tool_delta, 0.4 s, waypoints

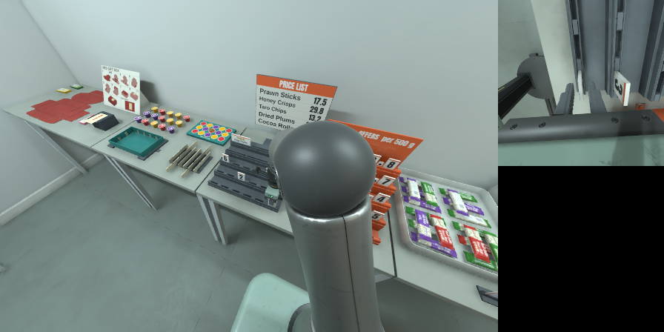R 101 614 377, 0 100 0, 42 0 91, 22. Base. Camera 683, 0 73 68, 100 0 0

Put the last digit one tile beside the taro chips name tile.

R500500508500500500500 B500500500
